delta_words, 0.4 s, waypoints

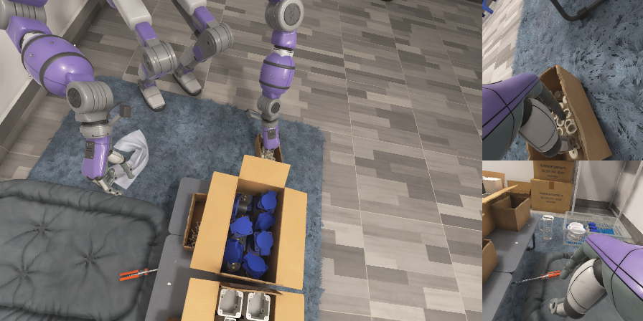R -212 625 223, 42 89 -19, -35 -4 -93, 20, tips 15 22 124, 15 71 126, 7 43 74, -10 41 66. L 245 899 526, 12 96 24, -26 -21 94, 15, tips 15 -26 124, 16 -68 126, 7 -44 69, -10 -41 61. Camera 970, 13 89 44, 99 -15 0

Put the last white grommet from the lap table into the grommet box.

R right 0 close 1t500500500i500500500m500500500r500500500 L up 7 open 4t500502500i499497500m499500505r500501504
